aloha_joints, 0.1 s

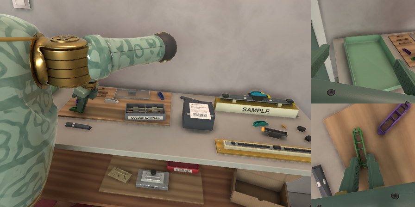R joints 100 55 -114 124 -122 58 -11, 428 -165 31, 12 32 -94, 93 -36 0, 15. L joints 13 48 53 143 -119 108 -35, 387 337 334, 77 -48 -41, -55 -83 -6, 110. Torso joints 250. Base. Camera -412 -395 522, 87 -9 -49, -8 -100 4
[0.224, 0.835, 0.933, 2.494, -2.080, 1.878, -0.619, 1.00, 1.749, 0.951, -1.984, 2.168, -2.137, 1.018, -0.191, 0.13, 0.250, 0.000, 0.000, 0.000]

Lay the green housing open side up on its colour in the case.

[0.224, 0.836, 0.933, 2.494, -2.080, 1.878, -0.619, 1.00, 1.750, 0.951, -1.983, 2.168, -2.135, 1.019, -0.193, 0.11, 0.250, 0.000, 0.000, 0.000]
